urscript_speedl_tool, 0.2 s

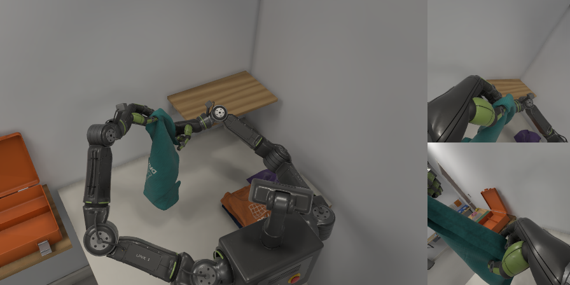R -108 1061 1072, -39 35 -85, -91 0 42, 26, tips 14 18 125, 15 75 125, 6 43 74, -10 40 66, -22 39 59. L -159 867 1000, 81 47 34, 34 8 -94, 0, tips 17 -44 122, 21 -59 125, 4 -58 125, -12 -53 122, -27 -55 109. Base. Camera 1429, 3 70 72, 100 -5 0

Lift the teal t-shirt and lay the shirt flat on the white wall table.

speedl(in_tool([0.000, 0.000, 0.000, 0.00, 0.00, 0.00]), a=5) # right
rq_move(186) # right
set_thumb([0.000, 0.000, 0.000]) # right
set_index([0.000, 0.000, 0.000]) # right
set_middle([0.000, 0.000, 0.000]) # right
set_ring([0.000, 0.000, 0.000]) # right
set_little([0.000, 0.000, 0.000]) # right
speedl(in_tool([0.000, 0.000, 0.000, 0.00, 0.00, 0.00]), a=5) # left
rq_move(254) # left
set_thumb([0.000, 0.000, 0.000]) # left
set_index([0.000, 0.000, 0.000]) # left
set_middle([0.000, 0.000, 0.000]) # left
set_ring([0.000, 0.000, 0.000]) # left
set_little([0.000, 0.000, 0.000]) # left
set_base([0.000, 0.000, 0.00])
